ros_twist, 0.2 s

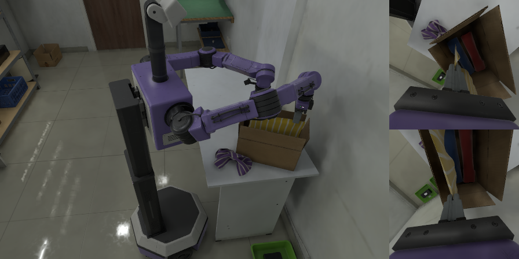R 622 -238 310, -3 -3 -100, 66 75 -4, 3. L 486 -118 311, -3 -3 -100, 99 15 -3, 2. Base. Camera -167 -905 1102, 28 68 -68, 92 -38 -1

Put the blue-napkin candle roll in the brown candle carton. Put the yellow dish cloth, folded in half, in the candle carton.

right_twist: {linear: {x: -0.010, y: -0.012, z: -0.157}, angular: {x: -0.04, y: 0.05, z: 0.00}}
right_gripper: {position: 0.005}
left_twist: {linear: {x: -0.014, y: -0.010, z: -0.158}, angular: {x: -0.02, y: 0.06, z: 0.67}}
left_gripper: {position: 0.000}
cmd_vel: {linear: {x: 0.000, y: 0.000}, angular: {z: 0.00}}
